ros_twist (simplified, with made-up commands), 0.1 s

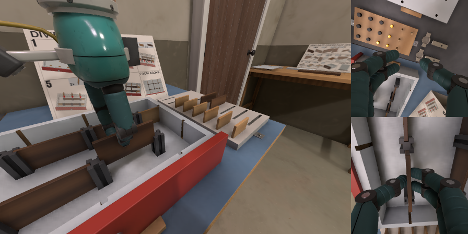R 360 -46 70, 5 -1 -100, 98 17 5, 0, tips 0 -10 144, 12 7 146, -12 7 146. L 393 366 234, 0 -1 -100, 91 41 0, 31, tips 0 25 145, 12 -23 147, -12 -23 147. Base. Head -30 30. Camera 186 -46 190, 75 -44 -50, -50 -86 0

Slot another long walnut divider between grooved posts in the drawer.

right_twist: {linear: {x: -0.006, y: 0.005, z: -0.084}, angular: {x: 0.00, y: 0.00, z: 0.00}}
right_gripper: {position: 0.000}
right_thumb: {thumb_x: 0.000, thumb_y: 0.000, thumb_z: 0.000}
right_index: {index_x: 0.000, index_y: 0.000, index_z: 0.000}
right_middle: {middle_x: 0.000, middle_y: 0.000, middle_z: 0.000}
left_twist: {linear: {x: 0.000, y: 0.000, z: 0.000}, angular: {x: 0.00, y: 0.00, z: 0.00}}
left_gripper: {position: 0.031}
left_thumb: {thumb_x: 0.000, thumb_y: 0.000, thumb_z: 0.000}
left_index: {index_x: 0.000, index_y: 0.000, index_z: 0.000}
left_middle: {middle_x: 0.000, middle_y: 0.000, middle_z: 0.000}
cmd_vel: {linear: {x: 0.000, y: 0.000}, angular: {z: 0.00}}
head: {pan: 0.00, tilt: 0.00}
